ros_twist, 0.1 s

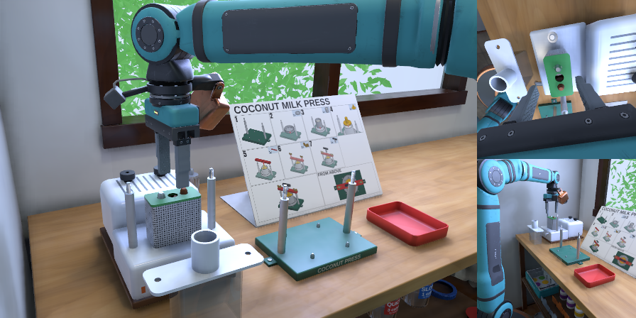R 537 347 1029, 0 0 -100, 100 8 0, 64. Camera -53 550 1265, 83 -46 -32, -48 -88 2

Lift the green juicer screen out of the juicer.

twist: {linear: {x: 0.002, y: 0.001, z: -0.125}, angular: {x: 0.00, y: 0.00, z: 0.00}}
gripper: {position: 0.064}
